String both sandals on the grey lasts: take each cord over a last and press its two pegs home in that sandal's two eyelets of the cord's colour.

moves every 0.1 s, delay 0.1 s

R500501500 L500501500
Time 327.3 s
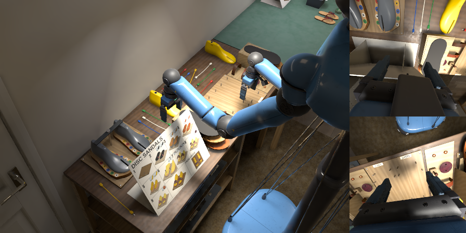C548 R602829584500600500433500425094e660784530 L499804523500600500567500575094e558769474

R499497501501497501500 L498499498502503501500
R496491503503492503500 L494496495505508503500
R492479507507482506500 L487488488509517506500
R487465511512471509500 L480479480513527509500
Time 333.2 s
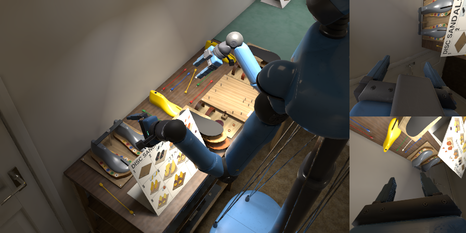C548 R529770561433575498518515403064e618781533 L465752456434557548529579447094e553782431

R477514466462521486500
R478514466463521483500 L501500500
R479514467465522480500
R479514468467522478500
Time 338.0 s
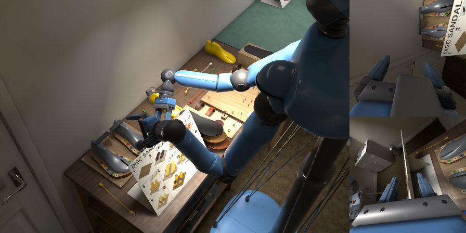C548 R488797494485561422431550553051e576756529 L464752455434557548530579447094e553782430

R496519477
R496517480500500500494
R497514484
R498509490500500501494
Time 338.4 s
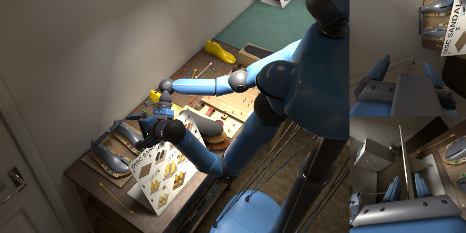C548 R487804485486561422431551552039e573753525 L464752455434557548530579447094e553782430

R499505495
R500502499500501500495
hold
hold
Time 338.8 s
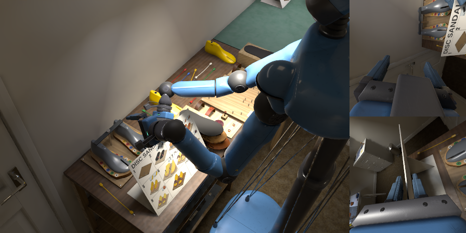C548 R486805483485561422431550552028e572752524 L464752455434557548530579447094e553782430

R500501500500500500494
hold
R500501500500500500494
hold
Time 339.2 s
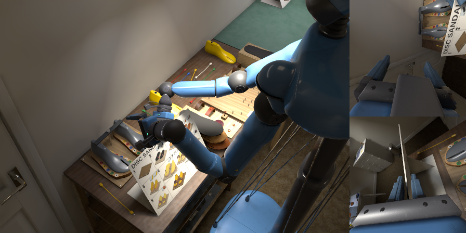C548 R486806483485561422431550553016e573753524 L464752455434557548530579447094e553782430

R500501500500500500494
hold
R500501500500500500497
hold
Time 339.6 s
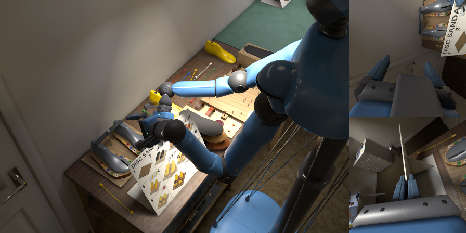C548 R486805483485561422431550553007e572752524 L464752455434557548529579447094e553782430

R500501500500500500497
hold
hold
hold
R501497499500499500500
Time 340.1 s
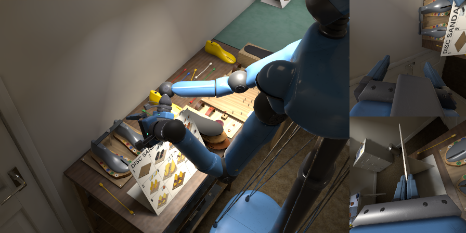C548 R486806483485561422431550553007e573753524 L464752455434557548530579447094e553782430

R501490498500498500500
R500479497499497501500
R501469496499497501500
R502457498499498500500
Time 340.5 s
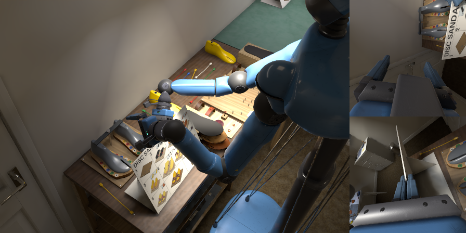C548 R486799482487561422429550550007e573753523 L464752455434557548530579447094e553782430

R501449501500501499500
R494445511501511499500
R487445522501521499500
R484448531499524500500
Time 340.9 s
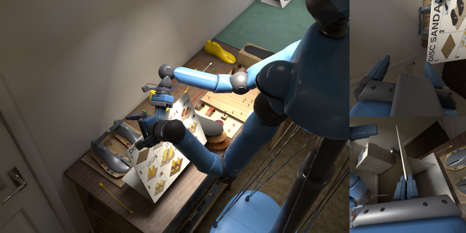C548 R484777485480563425435549558007e574754523 L464752455434557548530579447094e553782430

R483450536498523501500
R485453542499517501500
R489456545499509501500
R493462550499504500500
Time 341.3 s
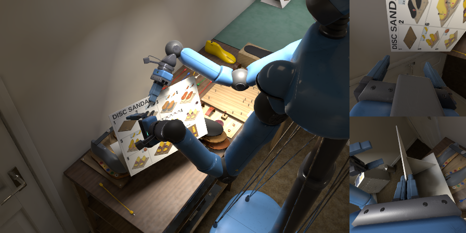C548 R478755502458562434455549574007e574754529 L464752455434557548529579447094e553782430

R498469554
R505476559500499500500
R511484561500497501500
R517492561499497501500
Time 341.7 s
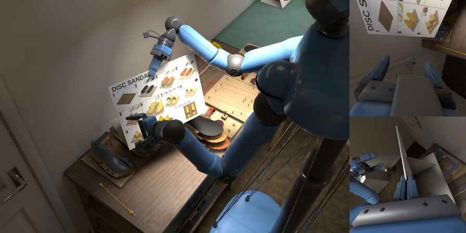C548 R477743523458562434456550575007e570745541 L464752455434557548530579447094e553782430

R522500560499498500500
R525506559
R527509557500501500500
R530513555500503500500
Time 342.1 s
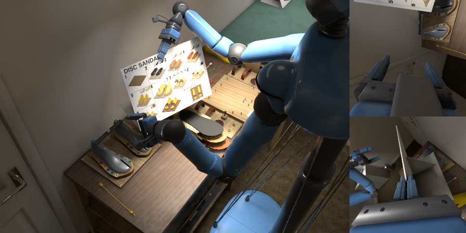C548 R486742550460561432453550573007e573741556 L464752455434557548530579447094e553782430

R532515553500504500500
R533516552500506500500
R534517551500508500500
R537517550499510499500
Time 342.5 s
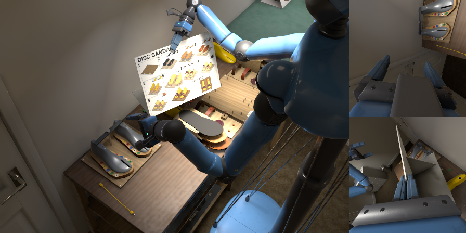C548 R501749577454562436459549577007e583744566 L464752455434557548530579447094e553782430

R538517549499511499500
R539517548500511500500
R540516548500512500500
R542515546499512500500
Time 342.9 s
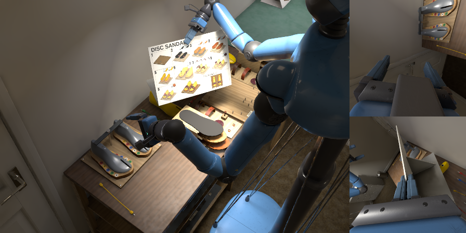C548 R518757599444561444472549582007e596750574 L464752455434557548530579447094e553782430

R544514545499512500500
R545513543500512499500
R547511542500511499500
R548510541500511500500
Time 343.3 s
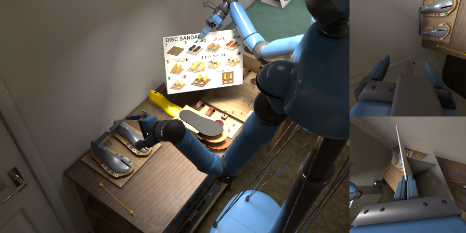C548 R537763619435562456488549586007e609755579 L464752456434557548530579447094e553782430

R549509540500511500500
R551508538499511500500
R552507537499512500500
R553505537500513500500
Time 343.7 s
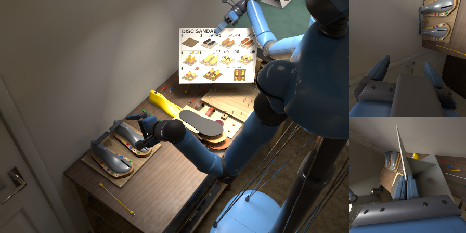C548 R559766637428561467502550587007e621756583 L464752455434557548530579447094e553782430

R553504536500513500500
R554503535500514500500
R554503534500516499500
R555502533499517499500
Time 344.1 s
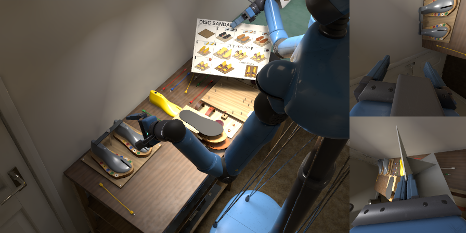C548 R582768653423561483521549585007e634755586 L464752456434557548529579447094e553782430

R555501532499517500500
R555500532500518500500
R556500532500519500500
R556499531500520500500
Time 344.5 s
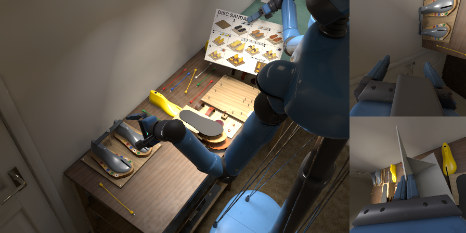C548 R607768668421561505543549576007e646754588 L464752456434557548529579447094e553782430

R555498529500520500500
R549498525500518500500
R540498521499515500500
R526499514499510500500
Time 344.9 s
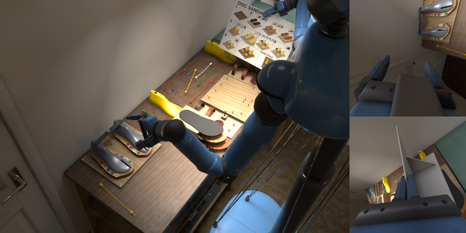C548 R630768681426561527562549560007e656752589 L464752456434557548529579447094e553782430

R514499507500505500500
R506500503500503500500
R503500501
hold
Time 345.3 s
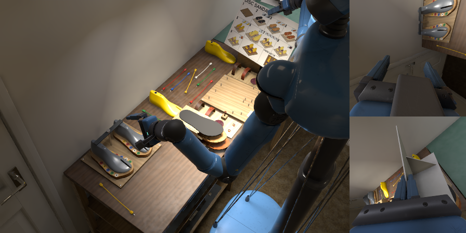C548 R635768684428561533567549555007e659750589 L464752456434557548530579447094e553782430

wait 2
B500499500
B500494500
B500486500
B500478500
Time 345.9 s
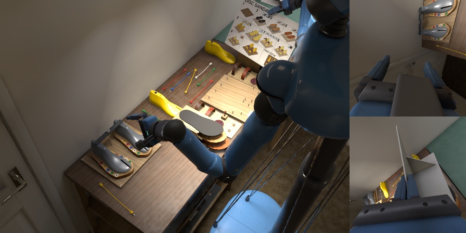C548 R636767684428561533567549555007e660750590 L465752456434557548530579447094e553782431

R503503503499500501500 B500471500
R504504504 B500465500
B500460500
B500456500
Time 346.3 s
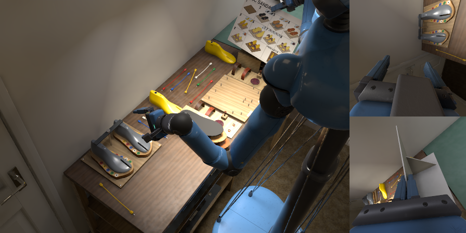C548 R643767694428561532567550555007e667750600 L472752465434557548530579447094e560782441

B500453500
B500450500
B500449499
B500448499
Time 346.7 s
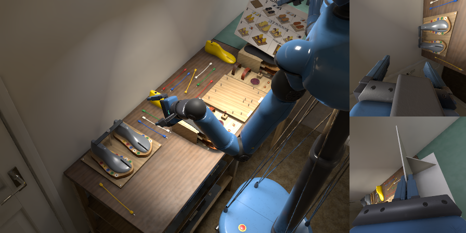C548 R655767711428561532567550555007e679750616 L484752482434557548530579447094e573782458

B499448500
B499449500
B500452500
B500456499
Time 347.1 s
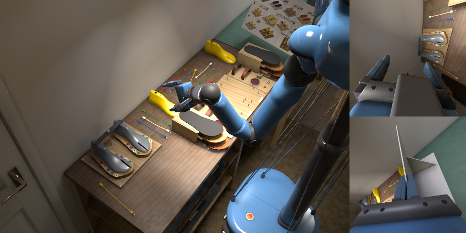C548 R670768730428561532567550555007e693750635 L498752502434557548529579446094e586782476

B500460500
B500465500
B500471500
B500478500
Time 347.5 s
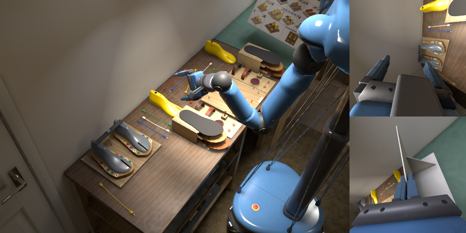C548 R681768745428561532567550555007e704750649 L509752517434557548529579446094e597782491

B500485500
B500492500
hold
hold
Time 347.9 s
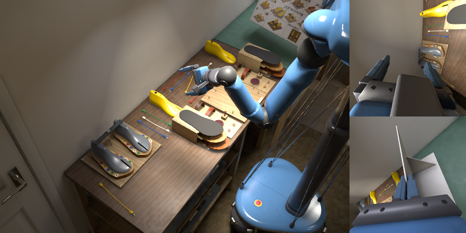C548 R685768751428561532567550555007e709750655 L514752523434557548529579446094e601782497

hold
hold
hold
hold
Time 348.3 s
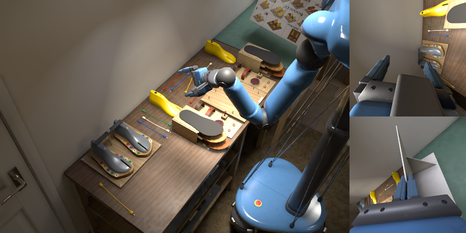C548 R684767749428561533567550555007e708750655 L512752521434557548530579447094e601782496

R502507500
R502513498
R502522497
R502531497
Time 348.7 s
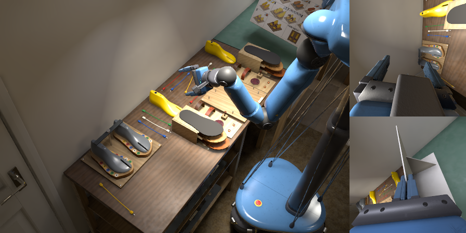C548 R685771750428561533567550555007e709751655 L513752522434557548529579446094e601782497

R503539498499501501500
R503543499
R502542499
R501539499
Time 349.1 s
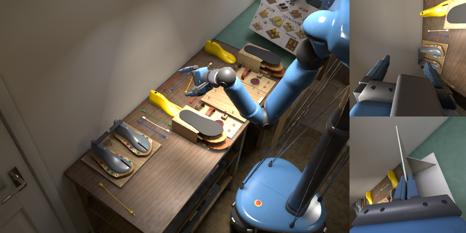C548 R686784749428561533567550554007e709753653 L513752522434557548529579447094e601782497

R500532499
R500525499
R500518499
R500514499
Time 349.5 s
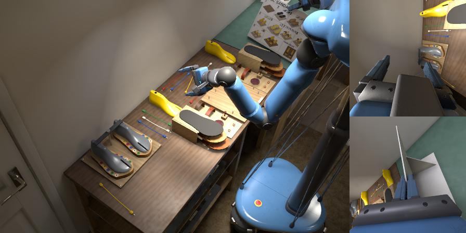C548 R686801750428561533567550554007e709752654 L513752522434557548529579446094e601782497

R501510499
R500507499
R500505500
R499505500
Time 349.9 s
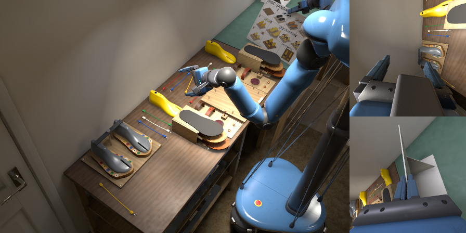C548 R687805749427560533567551554007e710750655 L513752522434557548529579447094e601782497

hold
hold
hold
R499505500500500499523
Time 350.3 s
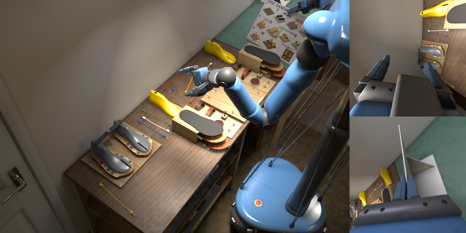C548 R687805749428561533567551554007e710749656 L513752522434557548529579447094e601782497

hold
hold
hold
hold
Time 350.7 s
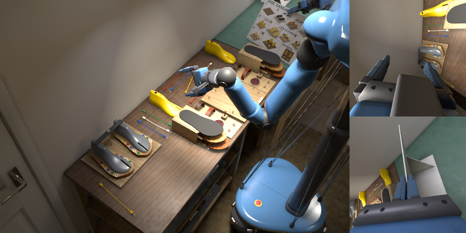C548 R687806749428561533567550554014e709750655 L513752522434557548529579447094e601782497

hold
hold
hold
hold
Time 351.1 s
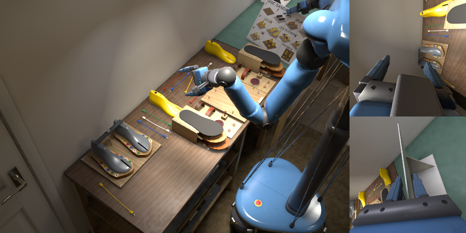C548 R686807749428561533567550554030e709750655 L513752522434557548529579446094e601782497

hold
hold
R506496498500500500503 L501501503500500500487
R514489495500500500510 L502502505500500500460
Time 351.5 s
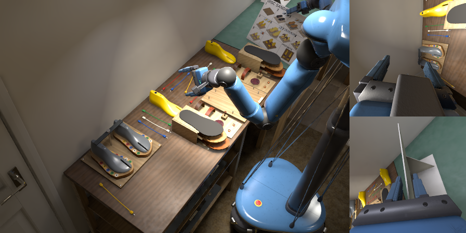C548 R686806749428561533567550554030e709750655 L513752522434557548529579447094e601782497

R526480489 L505502509500500500460
R533471481502498499522 L507502513500499499465
R525468472510488492500 L509503517
R509469466519477485508 L509503519
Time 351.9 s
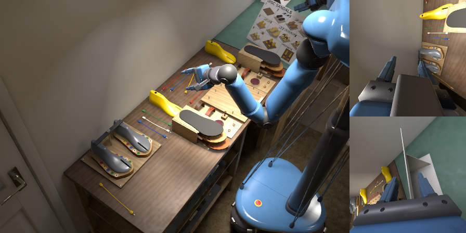C548 R698796743429562533567546558052e713755649 L515753527434558548530579447055e603782498

R493475467524471481500 L507503518499500500509
R481482471526468480507 L506504515499500499514
R474487474526467480500 L505504513
R472489476526466481507 L505503512500500500506
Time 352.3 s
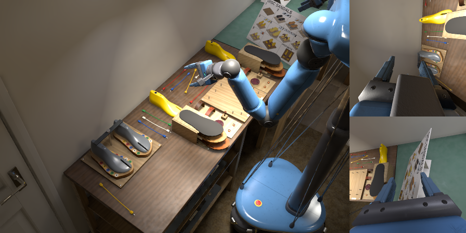C548 R695785729435571528541502591067e710764641 L519753534434559547531578446069e605783501

R471490477526465482500 L506502512
R471491477526465482506 L506501511501500500506
R470491476526465483500 L506502510
R469491476525466484506 L505503510500500500506
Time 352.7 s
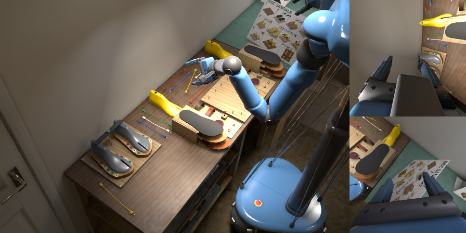C548 R682781719442578525486460591080e702770634 L521754540434558547531579447081e607783502

R468492477525466483500 L504502511
R468493477525465483506 L505502511500500500505
R467493477525465484500 L505502510
R468492477525465485500 L505502510
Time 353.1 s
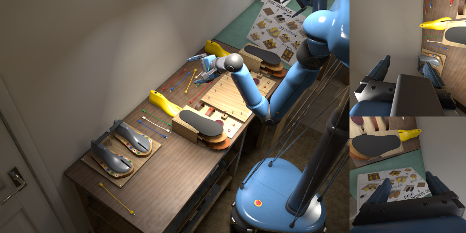C548 R668777708449581528434442549092e695775628 L523755544434559547531578446092e609783503

R468492477526465485500 L505502510
R467493477526465484500 L506502510
R467493476525465484500 L506502510
R467492476525465484500 L505502510500501500500
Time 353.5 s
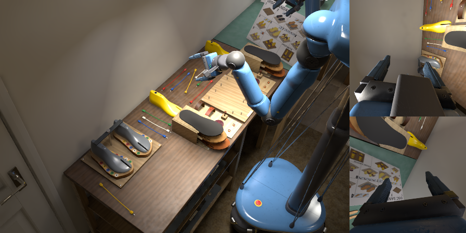C548 R654773698452581534412455485092e688779620 L525755549434558547531578446092e611784504

R467492476526465484500 L504502510
R467492476526465485500 L505502511
R467492476526466485500 L506502511
R468492476526466484500 L506502510
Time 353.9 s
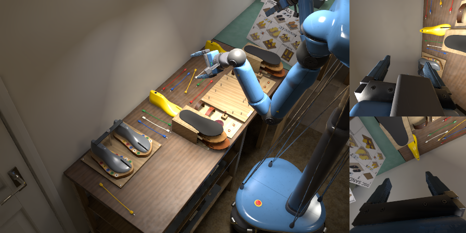C548 R639769687451578540429492430092e684781612 L527756554434559547531578446092e612784505

R468492475526466484500 L505502510
R467492475527466484500 L505502510
R467492475527466484500 L505502510
R468491475528467485500 L505502510
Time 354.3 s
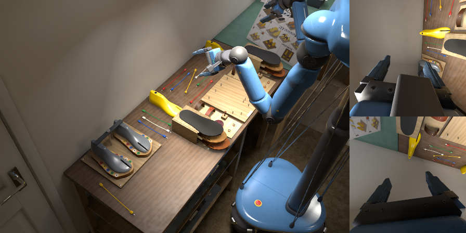C548 R625765676448572545477539411092e681783605 L530756558434558547531578446092e613784506

R468492475528467485500 L505502510501501501500
R468492474529468484500 L505502510
R468491474530469485500 L506502510
R470492475529470486500 L505502510
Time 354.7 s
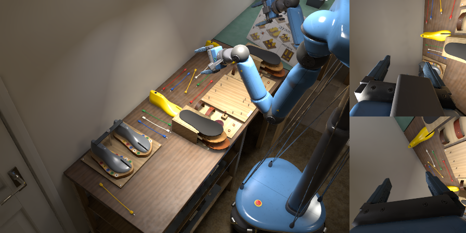C548 R610760665441565548530573438092e680784599 L532756563434557548530579446092e614784507

R474494479525475487500 L504502508
R480495484520481490500 L503502507
R487497490513488494500 L502502504
R493499494507493497500 L502501502
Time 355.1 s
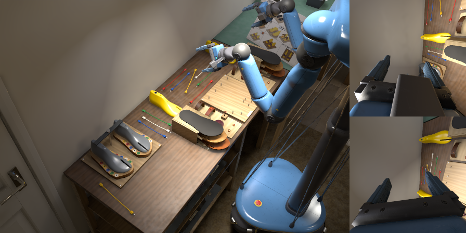C548 R600757656435559548558579481092e679784596 L533757566434557548530579447092e615784507

R496500497504496499500
R499500498 L501501501
R500501499
R500501500500500500500
